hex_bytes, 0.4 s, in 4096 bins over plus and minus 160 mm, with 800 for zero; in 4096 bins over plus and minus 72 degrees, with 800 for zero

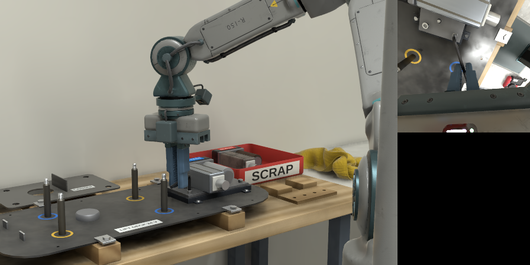R -38 305 1135, 3 100 -3, 87 -4 -49, 7. Camera 1192, 0 19 98, 100 0 0

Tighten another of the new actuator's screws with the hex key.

8218A980C7FE809678FF2
